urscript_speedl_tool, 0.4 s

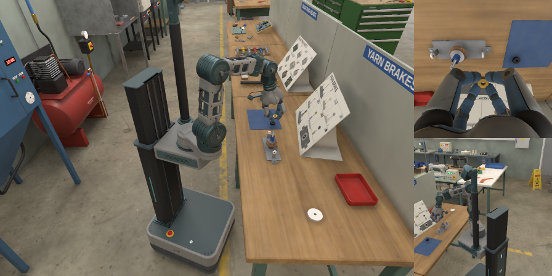R 306 671 1043, 26 97 4, 71 -22 67, 19, tips 0 -18 158, 19 0 157, 0 20 157, -20 0 157. Base. Camera 827, -3 61 79, 100 4 0

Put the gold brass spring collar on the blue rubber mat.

speedl(in_tool([0.130, 0.148, 0.104, 0.14, 0.14, 0.00]), a=5)
rq_move(249)
set_thumb([0.000, 0.000, 0.000])
set_index([-0.006, 0.000, -0.004])
set_middle([0.000, -0.006, -0.002])
set_ring([0.006, 0.000, -0.003])
set_base([0.000, 0.000, 0.000])
